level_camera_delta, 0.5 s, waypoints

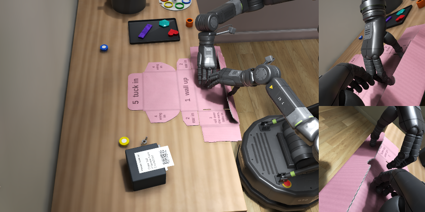R 207 1019 977, -1 100 -1, 6 0 -100, 72, tips 16 4 124, 22 92 125, 4 89 125, -12 91 122, -28 92 108. L 247 977 875, -18 98 12, 82 22 -53, 61, tips 15 -9 124, 21 -84 125, 4 -84 125, -12 -85 122, -27 -87 110. Base. Camera 1836, 0 78 63, 100 0 0

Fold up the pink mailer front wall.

R503517503502499499503t497500500i500499500m501507502r500500500l500500500 L517479493499499500490t498490500i500500500m500500500r500500500 B500500500
